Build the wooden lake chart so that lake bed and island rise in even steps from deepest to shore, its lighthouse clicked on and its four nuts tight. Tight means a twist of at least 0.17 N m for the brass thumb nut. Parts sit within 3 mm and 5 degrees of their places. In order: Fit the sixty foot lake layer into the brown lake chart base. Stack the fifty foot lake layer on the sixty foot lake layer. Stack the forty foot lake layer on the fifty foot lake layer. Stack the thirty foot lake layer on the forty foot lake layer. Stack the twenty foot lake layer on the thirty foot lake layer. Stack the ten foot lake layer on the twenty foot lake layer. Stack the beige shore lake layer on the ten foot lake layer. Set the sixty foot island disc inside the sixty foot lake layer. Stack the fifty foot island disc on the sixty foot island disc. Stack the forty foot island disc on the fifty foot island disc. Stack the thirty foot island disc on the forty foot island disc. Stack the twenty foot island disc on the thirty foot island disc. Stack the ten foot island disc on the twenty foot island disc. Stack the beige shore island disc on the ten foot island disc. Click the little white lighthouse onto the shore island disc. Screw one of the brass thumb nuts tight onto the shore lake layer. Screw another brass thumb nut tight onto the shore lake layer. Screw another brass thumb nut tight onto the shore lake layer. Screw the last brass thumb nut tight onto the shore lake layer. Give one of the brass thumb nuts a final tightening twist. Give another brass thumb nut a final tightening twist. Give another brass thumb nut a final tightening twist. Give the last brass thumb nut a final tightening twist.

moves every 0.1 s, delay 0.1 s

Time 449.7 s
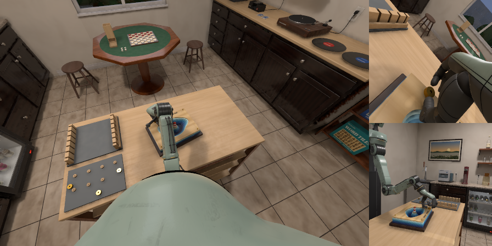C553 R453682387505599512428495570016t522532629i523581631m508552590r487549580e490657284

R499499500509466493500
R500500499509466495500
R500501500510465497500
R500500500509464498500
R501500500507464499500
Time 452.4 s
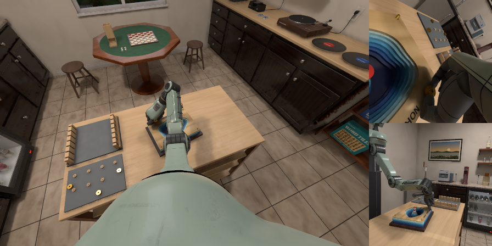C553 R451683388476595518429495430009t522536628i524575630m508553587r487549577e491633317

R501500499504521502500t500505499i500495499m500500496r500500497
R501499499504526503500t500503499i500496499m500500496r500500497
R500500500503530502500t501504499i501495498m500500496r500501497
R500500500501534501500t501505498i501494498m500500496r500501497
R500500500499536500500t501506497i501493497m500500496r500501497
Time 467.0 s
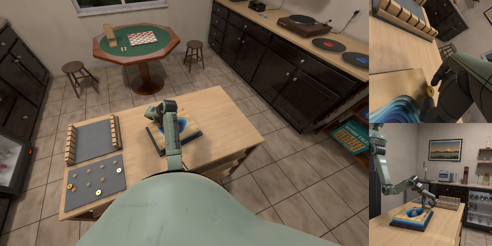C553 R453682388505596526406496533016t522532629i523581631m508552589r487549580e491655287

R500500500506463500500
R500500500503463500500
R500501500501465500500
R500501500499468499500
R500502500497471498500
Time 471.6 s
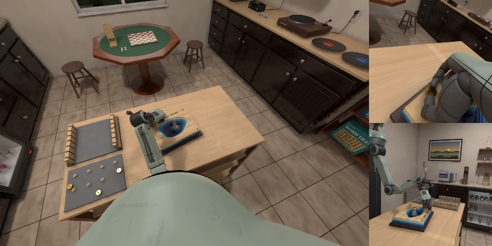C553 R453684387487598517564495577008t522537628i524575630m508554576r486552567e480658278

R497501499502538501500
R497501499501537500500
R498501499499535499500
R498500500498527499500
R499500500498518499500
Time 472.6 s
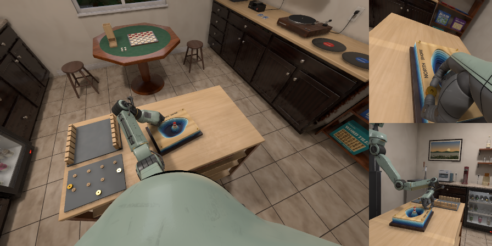C553 R453684387504597524600496500008t522537628i524575630m508554576r486552567e464644296

R501498500t500499500i500501500
R501498500500498500500
R501499500500495500500t500499499i500501499
R501499500501490500500
R501498499501480500500t500496501i499504500
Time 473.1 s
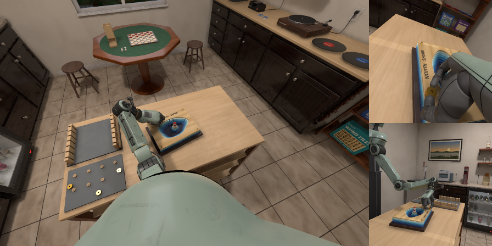C553 R453683387503597524600496506011t522535628i524576630m508554576r486552567e465645295

R501498499500471500500t500495501
R501499500500466500500t500497500m500500501r500499501
R501500501499464499500t501500499i500502500m500499506r500498506
R502500501498463498500m500500507
R501500501497463497500m500500507r500499507
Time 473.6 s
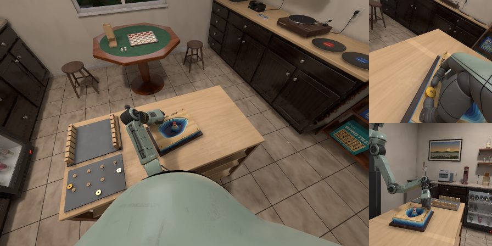C553 R453683387490598520579495561017t522531628i523581630m508553580r487550571e475655283

R501500501496464496500m500500507r500499506
R501500501497466495500m500499506r500499506
R500500501498467494500
R500500501498467493500m500499502
R500500501499466493500
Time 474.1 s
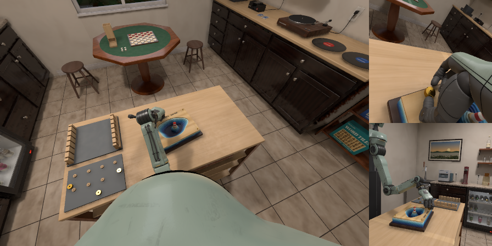C553 R453682387492599507524495597016t522532628i523581630m508553589r487548579e483659277

R500500501500466493500
R500500501500467494500
R500500502501466495500
R500500501502466496500
R500500500503467495500
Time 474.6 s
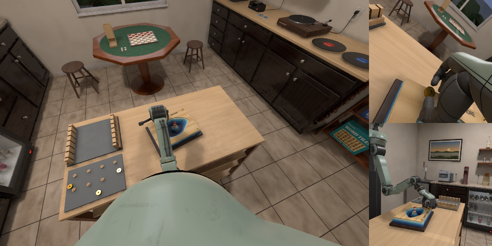C553 R454683387501600505460496591016t522532628i523581630m508552589r487548579e488658280

R499499501505467493500
R499500500507466493500
R499500500509465493500
R500500500510465494500
R500500499510465495500
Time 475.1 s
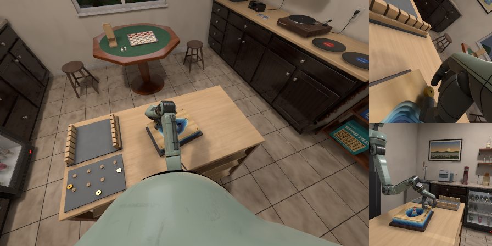C553 R453682388506598521412495547016t522532628i523581630m508552589r487548579e490656286

R500500499509464497500
R500500500508464499500
R500501501505464500500
R500500501503464501500
R500500501500465500500
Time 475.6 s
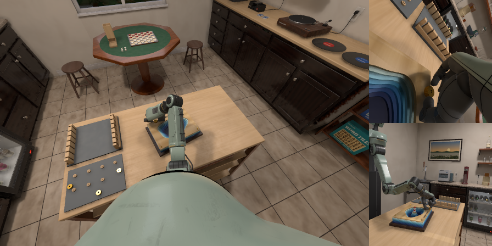C553 R452682388489593535402496480016t522532628i523581630m508552589r487548579e493652295

R500502500497468499500
R500502500496472498500
R500502500496476497500
R500501500496482497500
R499501500497488497500
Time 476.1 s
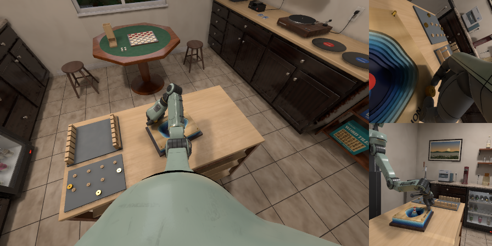C553 R452683388475595521427496432016t522532628i523581630m508552589r487548579e492637314

R499500500499494498500
R500500499
hold
hold
Ri500499500
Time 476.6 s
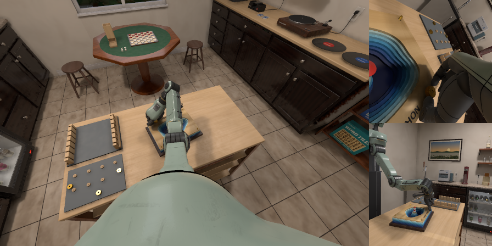C553 R451683387476596517432496427016t522532628i523581630m508552589r487548579e490632318

R500500501500501500500t500504500i500496500
Ri500495500
R501500500500501500500i501495500
Rt500502500i501495500
R500500500500501500500t500502500i500500501
R500500500500503501500t500499500i500499499
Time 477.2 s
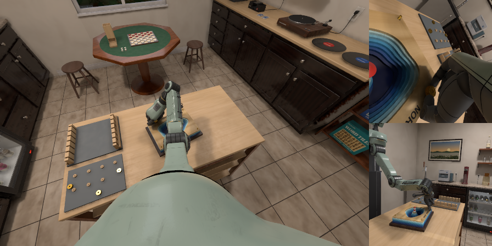C553 R452683388476596517431496428010t522535628i524576631m508552589r487548579e490633318

R501501500501506501500t500502499i500496498m500500498r500500498
R501501500503514502500t501505498i501493497m500500496r500500496
R500500500504522503500t501506498
R501500500504527503500t501506498i502492498m500500496r500500496
R501500500503530502500t501507498m500500496r500500497
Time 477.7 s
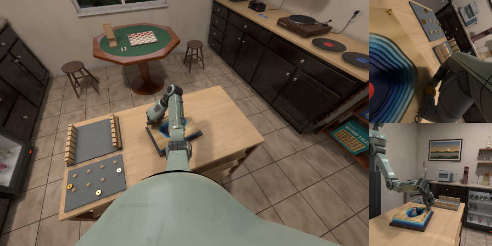C553 R452683388478594525418496443008t522536628i524575630m508552586r487549576e493641310

R501500500501533501500i501492497m500500496r500500497
R501501500499536500500m500500496r500501497
R501501500496537500500m500500496r500501497
R501500501493537500500
R501500501491536502500m500501497r500501497
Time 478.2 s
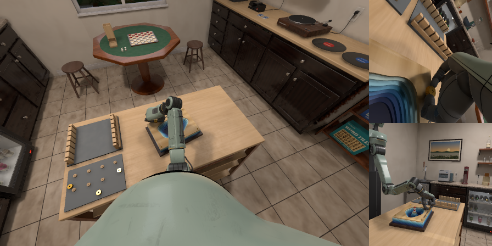C553 R453683388497594533400496503007t522537628i524575630m508552580r487549571e493654292

R502500501491535503500
R502500501491535505500
R502500500491534506500t501506497m500501498r500502499
R502500500492533507500
R502501500494533507500
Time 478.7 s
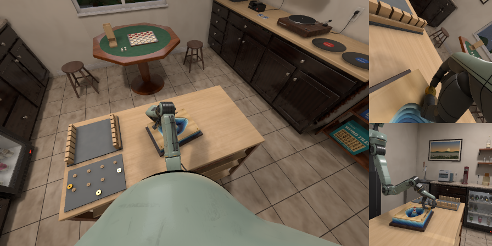C553 R454683388506599513424496565008t523537628i524575630m508554576r487551568e490657285

R502500499496533507500
R502500499497534506500
R502500499498534505500
R501500499499533505500
R501500498500533506500
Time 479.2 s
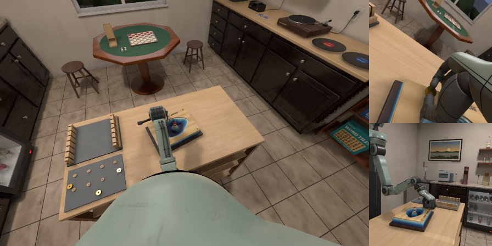C553 R454684387497600504486496599008t523537628i524575630m508554575r487552568e486659278

R501500498501533507500
R501500498501533507500
R501500498502534507500
R500501498503534506500
R500501498504534505500
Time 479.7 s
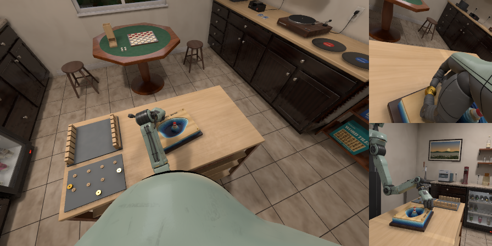C553 R453684386489599510542496591009t523537628i524574630m508554575r487552568e483659277

R499501499504536504500
R499500499503537503500
R499500499502536502500
R499500500501536501500
R499500500500535500500
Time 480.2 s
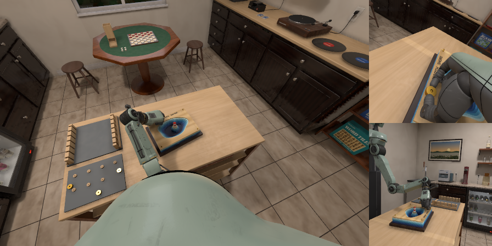C553 R453684386494597524590495543009t523536628i524574630m508554575r487552568e473654284

R500500500499528500500
R500500500499518500500
R501500500499509500500
hold
R501500500
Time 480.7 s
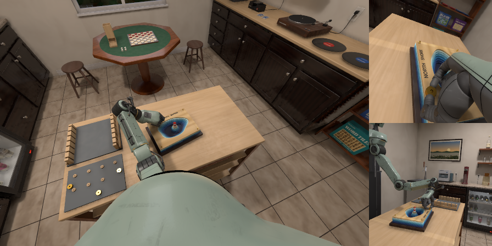C553 R453684386505597524600495500009t523536628i524574630m508554575r487552568e464644296

hold
Rt500506498i501493497
R501499500t500503499i501497499
Rt500499500i500501500
R500498500500498500500
hold
R500499501501496501500t500499500i500501500
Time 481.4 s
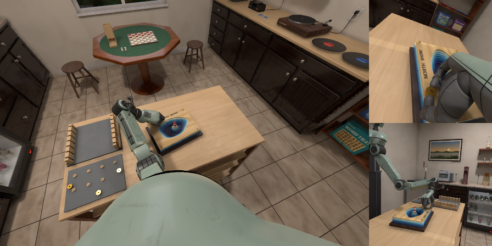C553 R453683386505597523600495501011t522535629i524576631m508554575r487552568e464644296

R500499501501492501500t500498500i500502500
R501498500501483500500t500495501i499505500
R501498500501473500500t500496500i499503500
R501499500500467500500t500499500i499503500m500499506r500498505
R501500500499464500500m500497509r500497508
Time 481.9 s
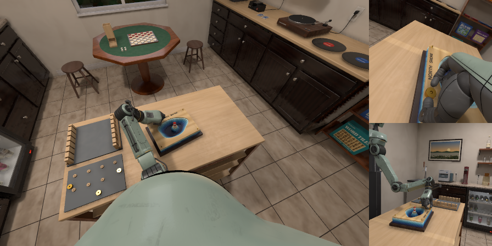C553 R453683387497597524594495532017t522530629i523580631m508554575r487552568e469650289

R502500501498463499500m500499510r500497508
R501500501497462498500m500500507r500499506
R501499501497463496500m500501505r500499504
R501499501497465495500m500500503r500500503
R500500501497466494500m500500502
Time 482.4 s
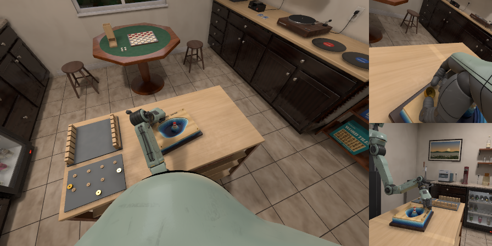C553 R453682386489599512551496586016t522531629i523581631m508553588r487548578e480658278

R499500502498467493500r500500501
R500500502499467493500
R500500501499467494500
R500500500500466494500
R500500501501466495500
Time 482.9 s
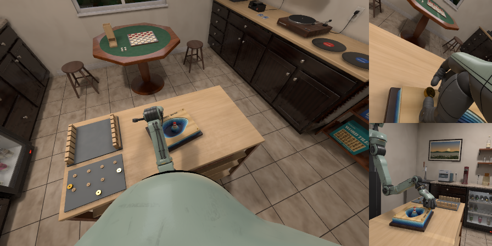C553 R453682387497600504489496599016t522531629i523581631m508552589r487548580e485659279

R500500501502466496500
R500500501503467495500
R499500501504467494500
R499500500506466493500
R499500499509465493500
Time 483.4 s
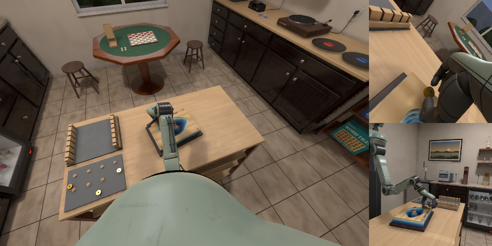C553 R453682388505599510431496572016t522531629i523581631m508552589r487548580e489657284

R500500500510465494500
R500500500510465495500
R500500500510465497500
R500500500509464498500
R501500500506464500500
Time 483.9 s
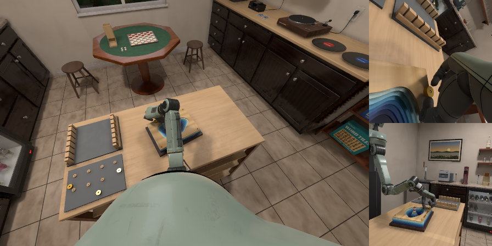C553 R453682388500595532401496512016t522531629i523581631m508552589r487548580e492655289

R500499500503464501500
R500500500500465500500
R500502501498467499500
R500503501497470498500
R499502500496474497500
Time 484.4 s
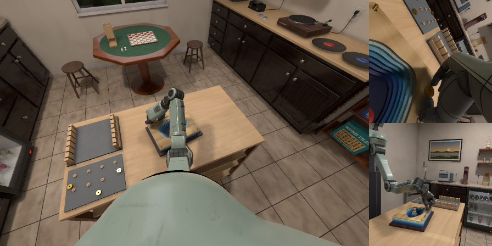C553 R452683388478594528414496448016t522531629i523581631m508552589r487548580e493644305

R499501500496480497500
R500501500497486497500
R500501499498492498500
hold
hold
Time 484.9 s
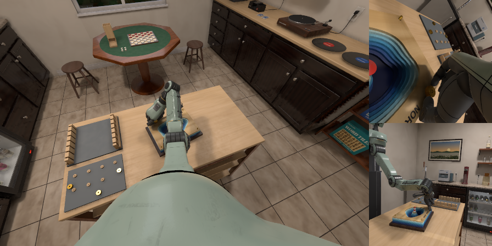C553 R451683387475596516433495426016t522532629i523581631m508552589r487548580e490632319

hold
R500500500500501500500t500503500i501496500
R500500500500502500500t500505500i501495500
Ri501495500
Ri500495500
Rt500499499i500499499
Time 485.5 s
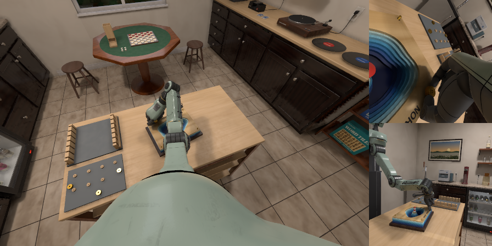C553 R451683387476596517431495427010t522535629i524576631m508552589r487548580e490632318

R500501500501501500500t500502498i500496498m500500497r500500497
R500501501501503500500t501506497i501494496m500500496r500500496
R501500501501507501500
R501500500503515502500t501507498i501493498m500500496r500500497
R501500500504523503500m500500496r500500497
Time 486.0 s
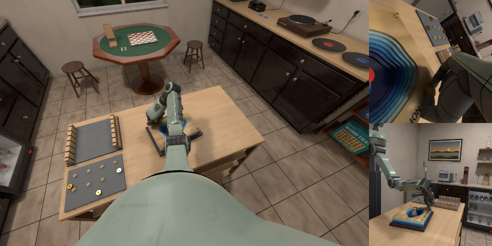C553 R452683388477595522423496436008t522537628i524575629m508553585r487548576e492637313

R501499500504529503500i501493498m500500496r500500497
R501500500503532502500m500500496r500501497
R501500500501535501500m500500496r500501497
R501500500498537500500r500501497
R501500500495538500500m500501497r500501497
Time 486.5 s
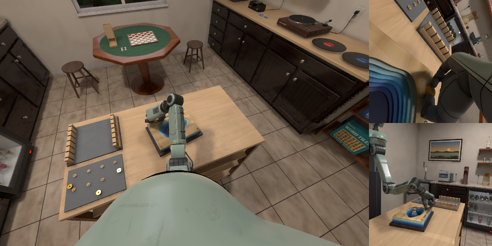C553 R452683388491594534401496486008t522537628i524575630m508553579r487549571e493650297

R501500501493538501500
R501500501491537503500
R501500500490535504500m500501499r500502498
R502500500491534505500
R502500500492535507500
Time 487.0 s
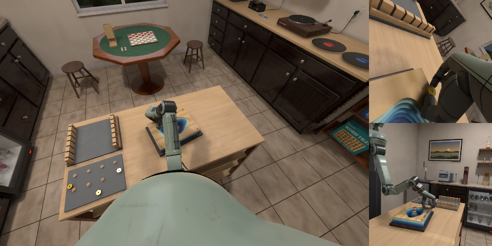C553 R453684388506598517415496553008t522537628i524575630m508554576r487551568e491656286

R502500500493535508500
R502500500494534507500
R501500499496533506500
R501500499498534505500
R501500499499533505500
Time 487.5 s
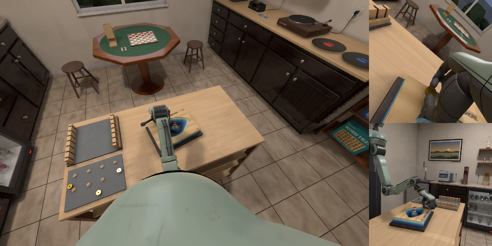C553 R454684387499600504466496594009t523537628i524575630m508554576r487552567e488658281

R501500500500526504500
R501500500500518503500
R501500500500509502500
R500500500500503500500
hold
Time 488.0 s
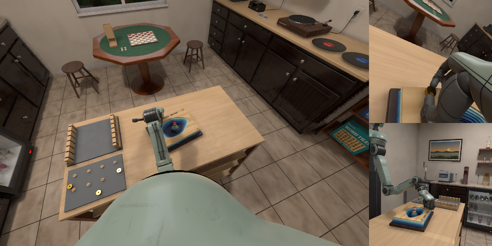C553 R454684387495600504501496600009t523537628i524574630m508554576r487552567e486659278

hold
R500499501500499500500t500505498i501494498
R500498501500498500500t500502499i500498499
Rt500499500i500501500
R501498500500498500500
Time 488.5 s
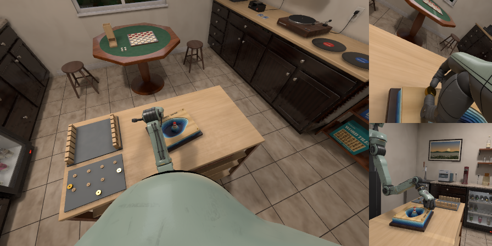C553 R453684387496600504500496600009t522536628i524575630m508554576r487552567e485659278

R500497500500494499500i500501500
R500498500500489498500t500499500i500501500
R500499501500479497500t500497500i500503500
R500500501501470497500t500495500i500504500
R499501500502466496500t500497500m500500501r500499501
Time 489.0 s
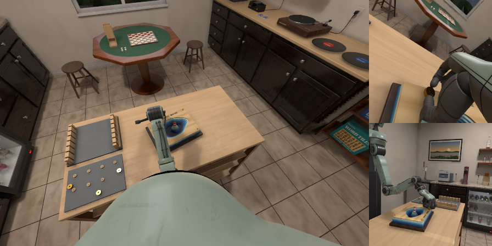C553 R454683387499600504475496597014t522533629i524578631m508554576r487552567e487659279

R499502500503466494500t500499500i499502500m500499506r500498506
R499502501503472495500m500498509r500496508
R499502501503481496500m500498509r500497508
R500501500502490498500m500500507r500499506
Rm500500505r500500504
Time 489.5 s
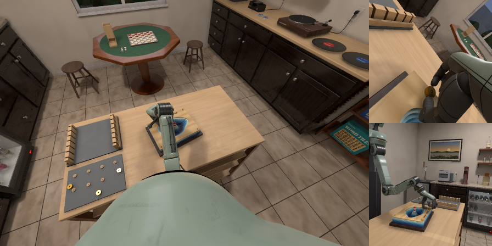C553 R453684388505599510432496573016t522531628i523580631m508552585r487548576e489657284

Rr500500503
hold
Rt500501500i500499500
Rt500504500i501495500
R500500500499501500500t500505500
Ri501495500
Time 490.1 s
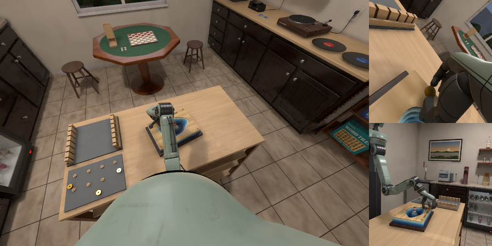C553 R453684388505599510431496572012t522533629i523578631m508552589r487548579e490657284

R499499500500501500500t500503500i501495500
Rt500503498i500495497m500500499r500500499
Rt501510495i502489494m500500496r500500497
Rt502517491i503484490r500500496
Rt502516493m500500496
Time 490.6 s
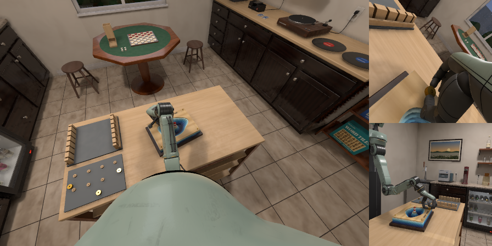C553 R453684388505599510432496573008t522536628i524574630m508552587r487548577e489657284

R500499499500503501500t502518493i503483492m500500496r500500497
R500499500499506502500t502518492m500500496r500500497
R500499500498513503500m500500496r500500497
R501500499497520504500m500500496r500501497
R501500499497523505500m500500496r500501497
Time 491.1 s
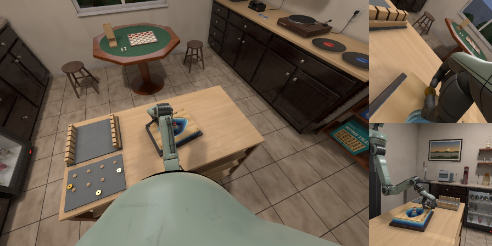C553 R453684387503600507444496583007t521536628i524574630m508552581r487548573e489657283

R501500499498524504500
R500500499499525503500t504518491m500501498r500501497
R500500499499524503500
R500500499500519503500
R500500499500513502500m500501499r500502499
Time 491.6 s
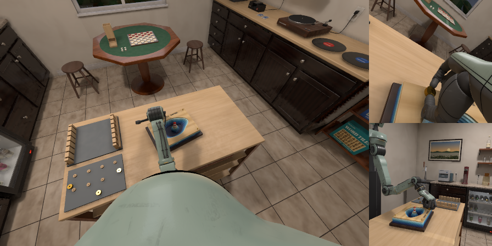C553 R454684387497600504486496599008t521536628i524574630m508553577r487550568e487659279

R500500500500507501500
R499500500
hold
hold
R499499500t502511495i502489495
R499498500499499500500t500502499i500498499
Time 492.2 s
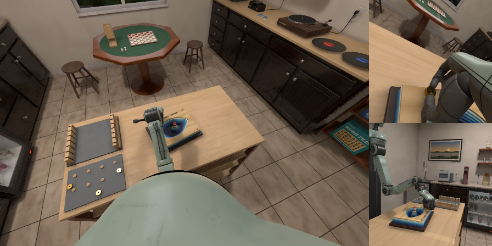C553 R453684387496600505495495600008t521537628i524574631m508554576r487552567e486659278

Rt500499500i500501500
R500498500500499500500
R500498500t500499499
R500499500500499499500t500499499i500500499
R500499500500494499500t500495501i499504499
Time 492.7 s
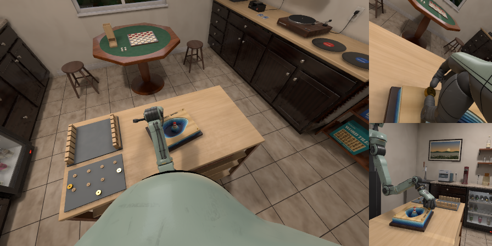C553 R453683387497600504493496600011t521535628i524576631m508554576r487552567e486659279

R500499500501488498500t500494501i499507499m500499505r500498505
R500499500501479497500t501497500m500499507r500497508
R500499500501471496500t501500499i500502500m500500507r500497508
R500499500502467495500t501502500m500500507r500499506
R500499501504466494500m500499506r500500504
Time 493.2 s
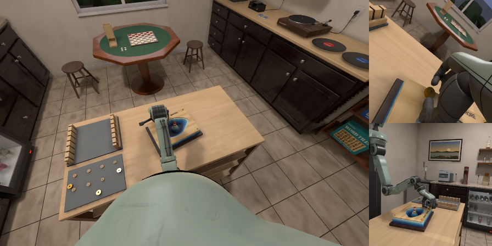C553 R453682387501600505457496590018t522530628i523582630m508553583r487548576e488658281

R499499501506466493500t500501500m500499505r500500503
R499500500507466493500
R500500500509466494500r500500501
R500500499510466495500
R500500499510466496500
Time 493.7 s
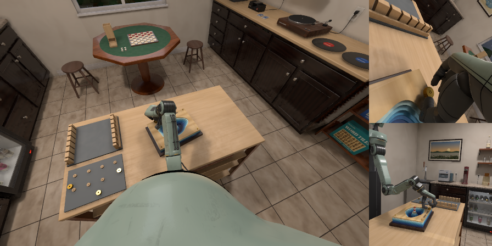C553 R453682388506597522411495544016t522532629i523581630m508552589r487548579e490656286

R500500500509465497500
R500501501507464499500
R500503500505464500500
R500503500503466500500
R500502500500474500500
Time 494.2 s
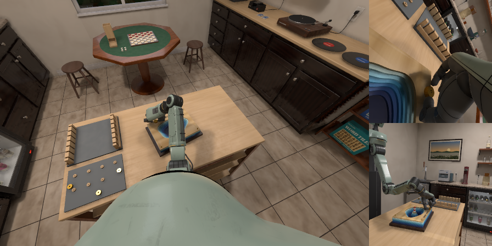C553 R452683388489593535403496478016t522532628i523581630m508552589r487548579e493651295

R500501500499484500500
R500500500499493500500
R500500500499498500500
hold
hold
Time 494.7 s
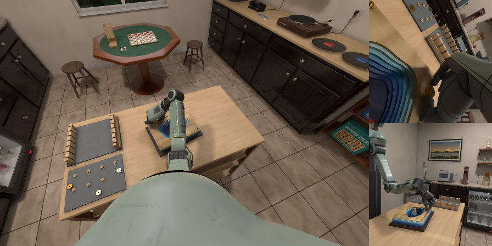C553 R452683388481593531410496458016t522532628i523581630m508552589r487548579e493646304

R500500500500501500500t500502500i500498500
Rt500505500i500495500
R500500500500501500500
Ri500495500
R500500499500501500500t500497500i500495500
Rt500497500i500499500
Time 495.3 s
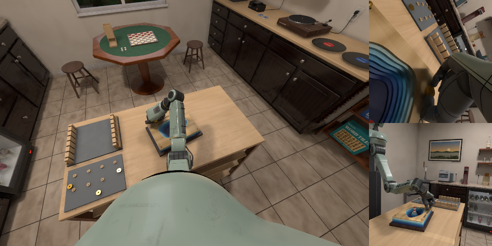C553 R452683388481593531409496459010t522535629i523577630m508552589r487548579e493646303

Rt501505497i501495497m500500499r500500499
Rt501513495i502489494m500500496r500500496
R501500500500503500500t501511496i502491495
R500500500501508500500i502490496m500500496r500500496
R500500500501515500500m500500496r500500497
